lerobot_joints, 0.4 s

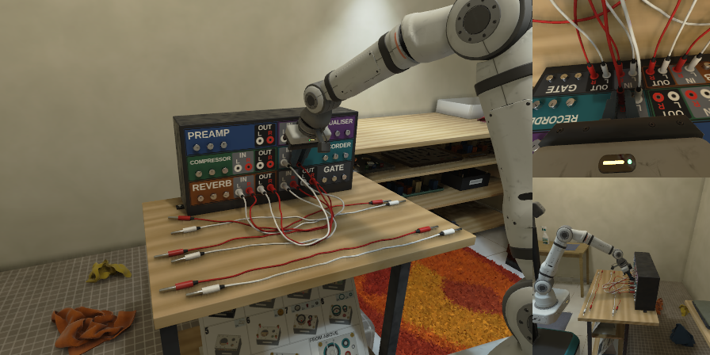R joints -15 18 98 -11 31 18, 694 143 130, 53 5 -85, -9 100 0, 12. Torso joints 300. Base. Camera -156 487 422, 90 -27 -35, -29 -96 -1
{"j1.pos": -15.1, "j2.pos": 18.1, "j3.pos": 98.0, "j4.pos": -10.7, "j5.pos": 31.4, "j6.pos": 17.6, "grip.pos": 11, "t1.pos": 299.9, "forward.pos": 0.0, "left.pos": 0.0, "turn_left.pos": 0.0}

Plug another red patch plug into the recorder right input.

{"j1.pos": -14.8, "j2.pos": 19.9, "j3.pos": 95.8, "j4.pos": -10.9, "j5.pos": 30.8, "j6.pos": 17.6, "grip.pos": 0, "t1.pos": 299.9, "forward.pos": 0.2, "left.pos": 0.0, "turn_left.pos": 0.0}
